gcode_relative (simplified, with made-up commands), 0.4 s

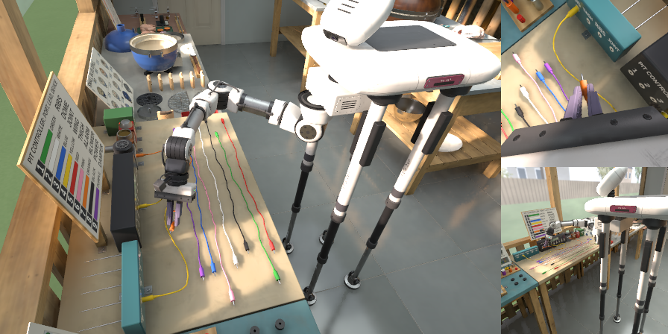R 774 217 106, 21 45 -87, 91 -42 0, 11. Base. Camera 766 849 882, -25 -70 -67, -96 29 5

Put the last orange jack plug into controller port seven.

G91 G1 X13.6 Y-50.9 Z5.6 A0.2 B0.0 C-15.9 S0.0
